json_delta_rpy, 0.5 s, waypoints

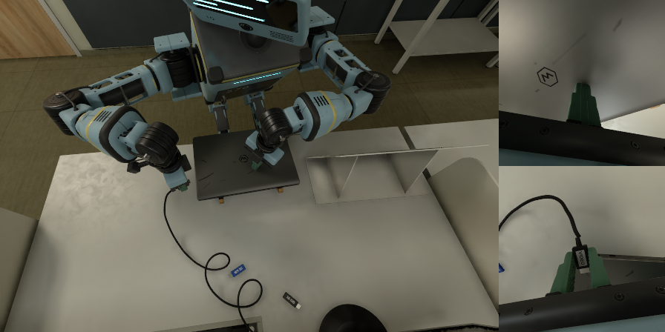R 455 -335 143, 3 1 -100, -99 -12 -3, 20. L 445 -93 96, -3 -21 -98, 85 51 -13, 0. Base. Camera 782 -249 774, -44 18 -88, 33 94 2

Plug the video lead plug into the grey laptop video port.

{"right": {"position": {"x": -27.9, "y": -5.2, "z": -67.8}, "rotation": {"roll": 1.4, "pitch": 2.1, "yaw": -15.2}, "grip": 0.00}, "left": {"position": {"x": 0.0, "y": -0.2, "z": -17.8}, "rotation": {"roll": 0.3, "pitch": 0.3, "yaw": 0.0}}, "base": {"forward": -0.1, "left": 0.0, "turn_left": 0.0}}
